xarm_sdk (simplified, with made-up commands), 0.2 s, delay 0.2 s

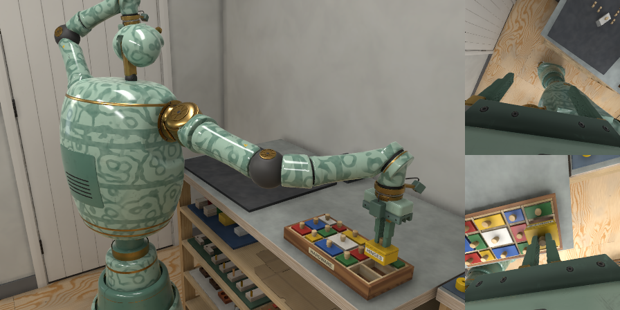R 195 -780 118, -1 -1 -100, -34 -94 1, 14. L 286 239 485, 10 0 -100, 0 -100 0, 110. Base. Camera -744 -1066 680, 73 59 -34, 63 -78 -1
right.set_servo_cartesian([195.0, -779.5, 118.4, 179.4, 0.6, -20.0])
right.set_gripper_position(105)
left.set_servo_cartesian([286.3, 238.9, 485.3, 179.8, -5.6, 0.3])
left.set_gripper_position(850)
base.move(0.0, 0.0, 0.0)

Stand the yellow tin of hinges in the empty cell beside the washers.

right.set_servo_cartesian([194.2, -780.5, 108.0, 178.9, 0.6, -19.9])
right.set_gripper_position(0)
left.set_servo_cartesian([286.5, 239.4, 485.2, 179.8, -5.5, 0.3])
base.move(-0.2, -0.1, 0.0)
